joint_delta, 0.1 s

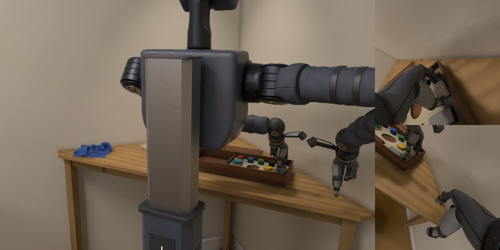R joints 75 113 -120 135 21 -29 60, 291 -408 92, 0 0 -100, 100 0 0, 71, tips 15 4 124, 24 90 125, 6 90 125, -10 41 66, -21 39 60. L joints 57 -13 -86 66 19 -80 82, 517 -185 52, 1 0 -100, -100 2 -1, 39, tips 15 -19 125, 23 -73 125, 6 -73 126, -10 -43 56, -22 -42 51. Torso joints 748. Base. Camera -849 -402 550, 87 42 -24, 44 -90 1

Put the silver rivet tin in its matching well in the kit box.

R500499500499501500500499t500500500i500500500r500500500l500500500 L496498498491497507500485t502482497i499509498m500510497r500500500l501501501 B500500500
